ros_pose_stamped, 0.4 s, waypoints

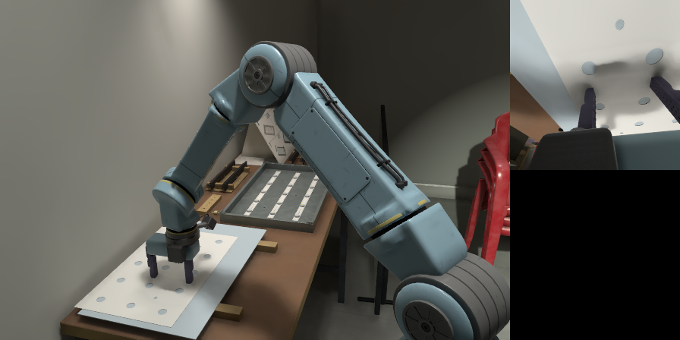R 547 -199 33, 0 0 -100, 100 1 0, 72. Base. Camera 138 548 583, 30 -89 -35, -95 -30 -3
pose: {position: {x: 0.5471, y: -0.1986, z: 0.0334}, orientation: {x: 0.704, y: 0.710, z: 0.000, w: 0.001}}
gripper: {position: 0.0720}
base: {forward: 0.0000, left: 0.0000, turn_left: 0.000}

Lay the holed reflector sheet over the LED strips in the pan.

pose: {position: {x: 0.5302, y: -0.1703, z: 0.0324}, orientation: {x: 0.705, y: 0.710, z: -0.001, w: -0.002}}
base: {forward: 0.0000, left: -0.0003, turn_left: 0.000}
